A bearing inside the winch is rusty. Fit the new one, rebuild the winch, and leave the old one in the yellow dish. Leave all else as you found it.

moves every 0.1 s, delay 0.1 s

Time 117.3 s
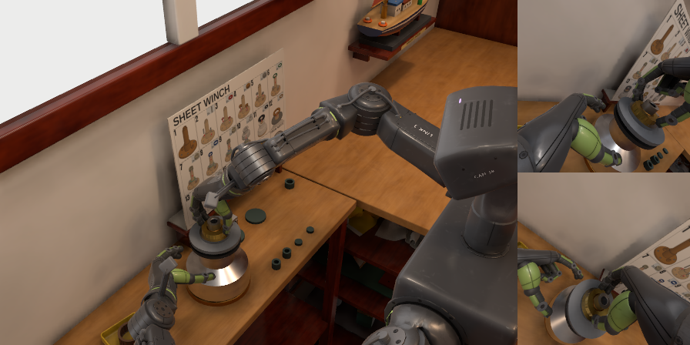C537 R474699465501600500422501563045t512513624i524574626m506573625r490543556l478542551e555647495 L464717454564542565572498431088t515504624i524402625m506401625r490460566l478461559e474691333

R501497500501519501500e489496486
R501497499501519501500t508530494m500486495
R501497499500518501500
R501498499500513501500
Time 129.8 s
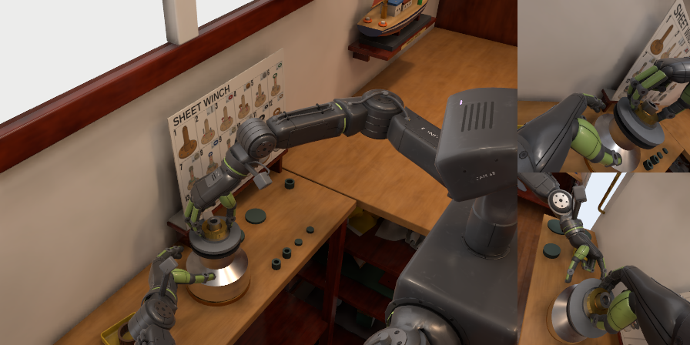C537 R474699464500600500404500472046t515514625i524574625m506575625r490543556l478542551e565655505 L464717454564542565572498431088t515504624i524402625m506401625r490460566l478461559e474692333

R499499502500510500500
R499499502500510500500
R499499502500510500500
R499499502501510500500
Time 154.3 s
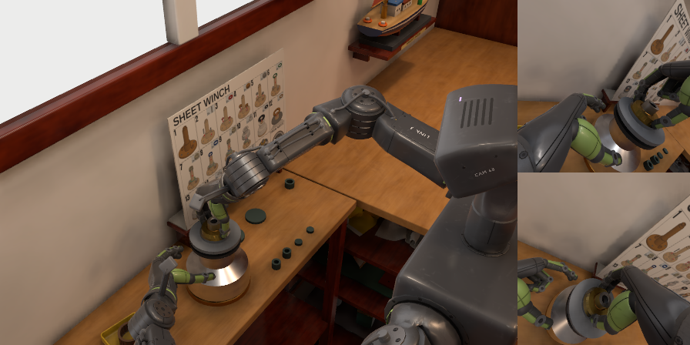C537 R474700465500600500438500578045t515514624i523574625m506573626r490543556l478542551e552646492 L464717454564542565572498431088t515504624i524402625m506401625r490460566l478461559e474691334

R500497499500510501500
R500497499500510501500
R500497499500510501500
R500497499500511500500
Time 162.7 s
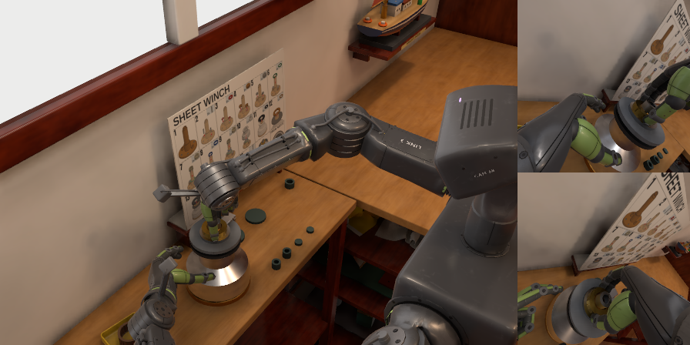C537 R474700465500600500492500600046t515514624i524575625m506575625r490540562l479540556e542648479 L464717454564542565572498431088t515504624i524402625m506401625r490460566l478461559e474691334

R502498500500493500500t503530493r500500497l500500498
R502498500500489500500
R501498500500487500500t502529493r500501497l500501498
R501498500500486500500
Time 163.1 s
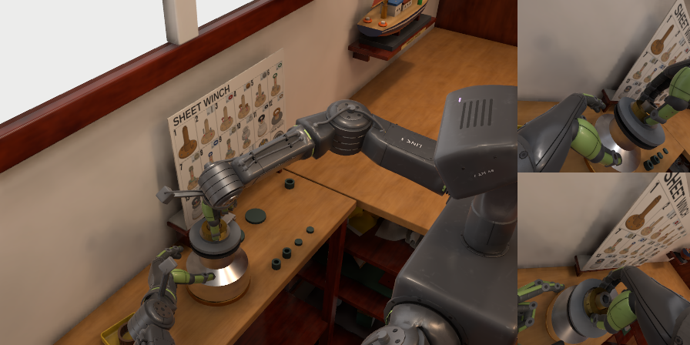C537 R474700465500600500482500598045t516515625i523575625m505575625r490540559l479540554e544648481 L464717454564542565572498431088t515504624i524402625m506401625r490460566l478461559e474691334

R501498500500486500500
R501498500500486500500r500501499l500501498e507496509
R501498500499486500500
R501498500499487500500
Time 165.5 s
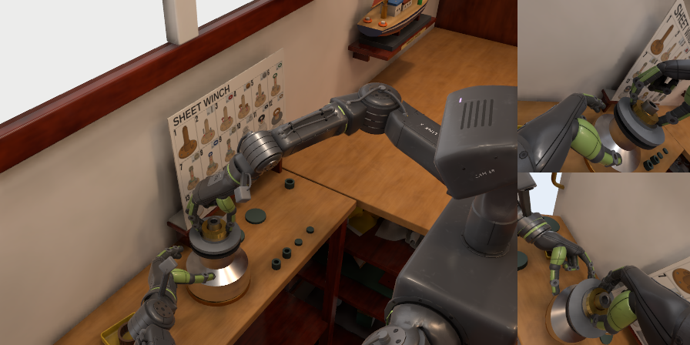C537 R474699464500600500401500513046t515513625i524574625m507574625r490543556l478542551e563651503 L464717454564542565572498431088t515504624i524402625m506401625r490460566l478461559e474691334

R501498500499487499500e504501503
R501498500500486499500
R501498500500482499500
R502498500499478500500
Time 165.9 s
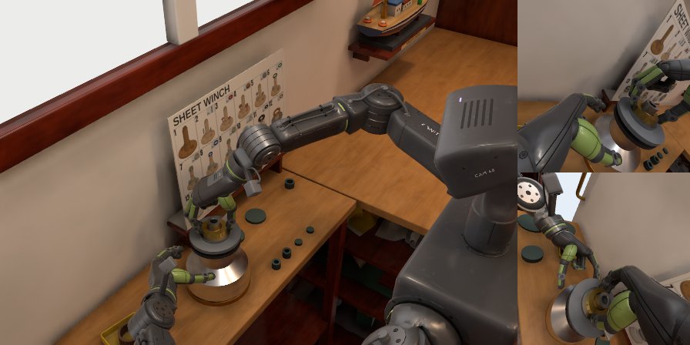C537 R474699464500600500400500492046t515513625i524574625m507574625r490543556l478542551e565652505 L464717454564542565572498431088t515504624i524402625m506401625r490460566l478461559e474691333

R502498500499474499500
R502498499500472499500
R502498499500472499500
R502498499499475499500
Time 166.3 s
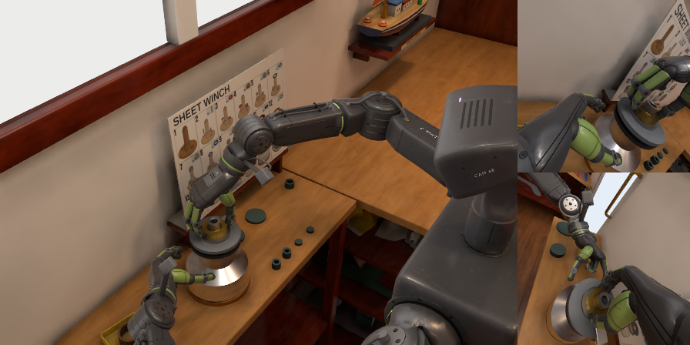C537 R474699464500600500410500456046t516513625i524574625m507574625r490543556l478542551e565657505 L464717454564542565572498431088t515504624i524402625m506401625r490460566l478461559e474691333

R502498499499485500500
hold
hold
R502498500501508499500
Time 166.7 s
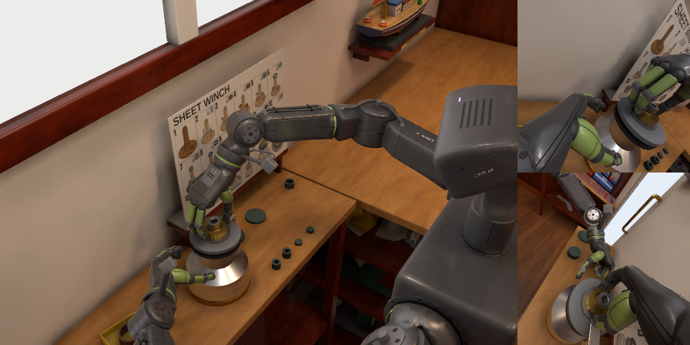C537 R474699464499600499423499437045t516514625i524574625m507574625r490543556l478542551e563661504 L464717454564542565572498431088t515504624i524402625m506401625r490460566l478461559e474691333

R502498500501516499500e505488503
R501498501501520500500
R501498501501522500500
R501498501501522500500
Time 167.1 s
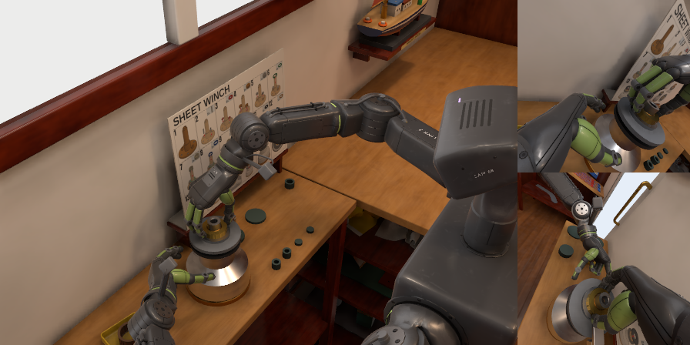C537 R474699464500600500412500453045t514514624i524574625m507574625r490543556l478542551e564657505 L464717454564542565572498431088t515504624i524402625m506401625r490460566l478461559e474691333

R501498501500521500500
R501498501500519500500
R501498501501517500500
R501498501501514500500
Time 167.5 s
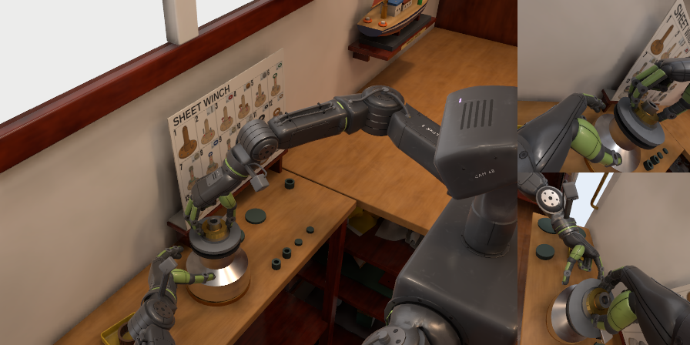C537 R474699464500600500402500482045t514514624i524574625m507574625r490543556l478542551e565653505 L464717454564542565572498431088t515504624i524402625m506401625r490460566l478461559e474691333

R501498501500512500500
R501498501500511500500
R501498501500510500500
R501498501500510500500
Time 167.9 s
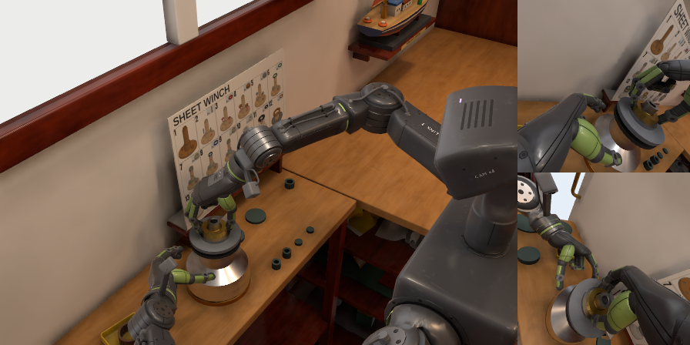C537 R474699464499600500400499502045t515514624i524574625m507574625r490543556l478542551e564651504 L464717454564542565572498431088t515504624i524402625m506401625r490460566l478461559e474691333

R501498501500511500500t504531493e495493495
R501498501500511499500
R501498501500510499500
R501498501500510500500
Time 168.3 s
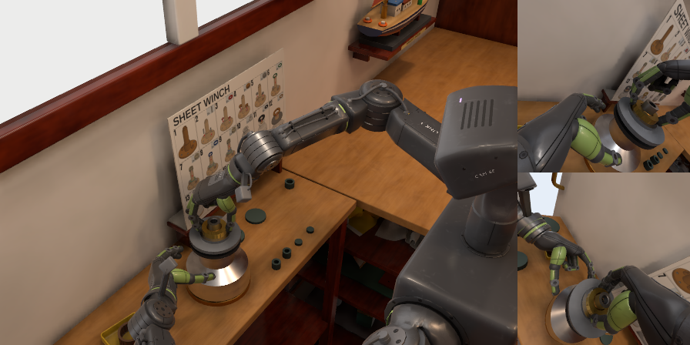C537 R474699464500600500402500518046t515513625i524574625m507574625r490543556l478542551e563649503 L464717454564542565572498431088t515504624i524402625m506401625r490460566l478461559e474691334

R501498500500511500500
R501498500500511500500
R501498500500510500500
R501498500500510500500
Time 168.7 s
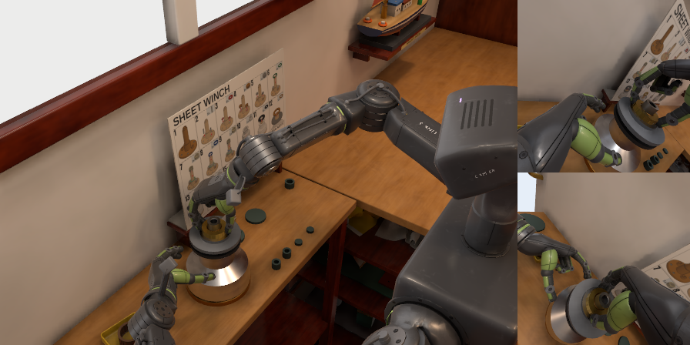C537 R474699465500600500406500533046t516513625i524574625m507574625r490543556l478542551e561648501 L464717454564542565572498431088t515504624i524402625m506401625r490460566l478461559e474691334

R501498500500511500500
R501498500500511500500
R501498500500510500500
R501498500500510500500
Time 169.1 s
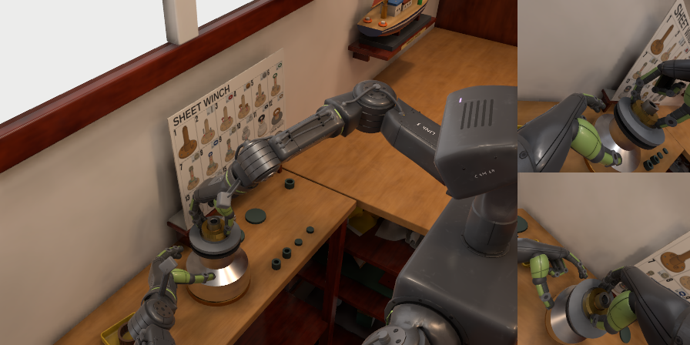C537 R474700465500600500412500548046t516513625i524574625m507574625r490543556l478542551e559647499 L464717454564542565572498431088t515504624i524402625m506401625r490460566l478461559e474691334

R501498500500510500500e493495492
R501498500500511500500
R501498500500511500500
R501498500500510500500
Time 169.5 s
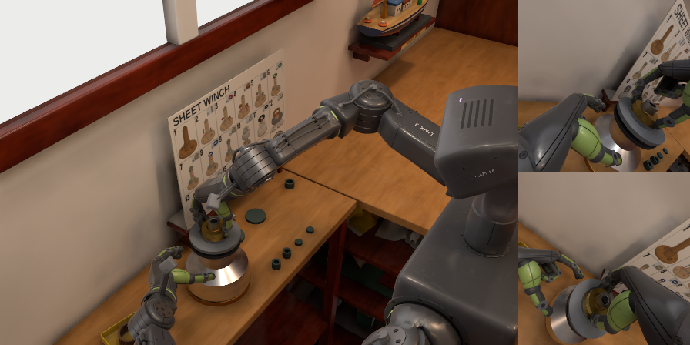C537 R474700465500600500421500561046t515513625i524574625m507574625r490543556l478542551e556645496 L464717454564542565572498431088t515504624i524402625m506401625r490460566l478461559e474691334

R501498500500510500500
R501498500500511500500
R501498500500511500500
R501498500500510500500
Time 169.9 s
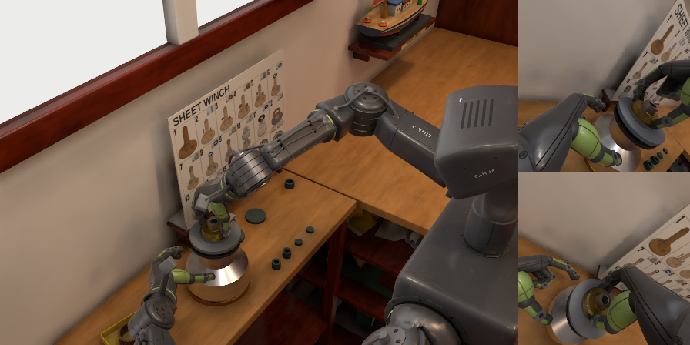C537 R474700465500600500432500573046t515513624i524574625m507574625r490543556l478542551e553645493 L464717454564542565572498431088t515504624i524402625m506401625r490460566l478461559e474691333

R501498500500510500500
R501498500500511500500
R501498500500511500500
R501498500500510500500
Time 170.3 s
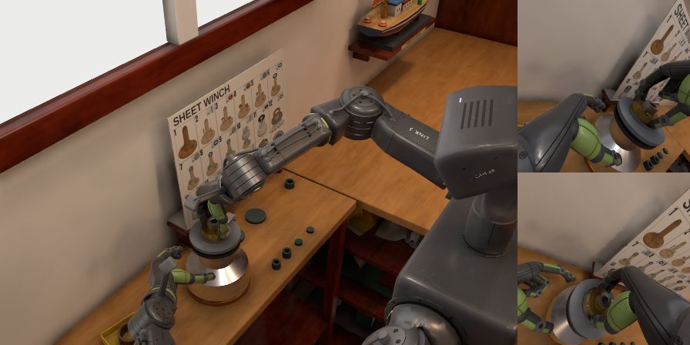C537 R474700465500600500444500583045t515513624i524574625m507574625r490543556l478542551e550645490 L464717454564542565572498431088t515504624i524402625m506401625r490460566l478461559e474691334

R501498500500510500500e494498491
R501498500499511500500
R501498500500511500500
R501498499500510500500
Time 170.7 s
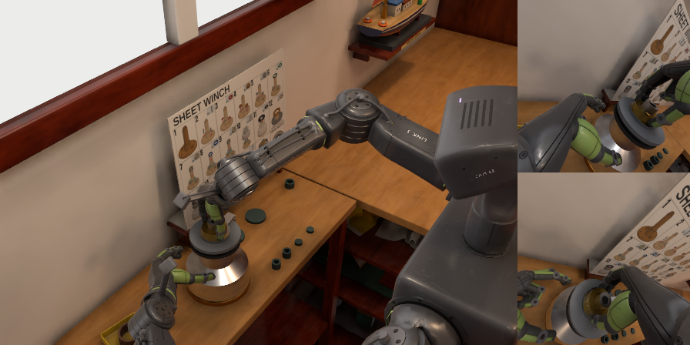C537 R474700465500600500458500591045t514514624i524574625m507574625r490543556l478542551e548645486 L464717454564542565572498431088t515504624i524402625m506401625r490460566l478461559e474691334

R502498499500510500500
R502499499500510500500
R502499499500510500500t506531493m499486495
R502499499499511500500
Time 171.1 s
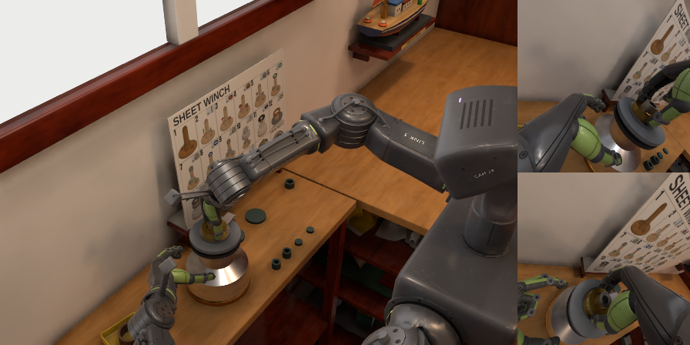C537 R474700465500600501473499596045t514514624i524574625m507574625r490543556l478542551e545646483 L464717454564542565572498431088t515504624i524402625m506401625r490460566l478461559e474691334

R501499499499511500500
R501499499500510500500
R502499499500509500500
R501499499500506500500
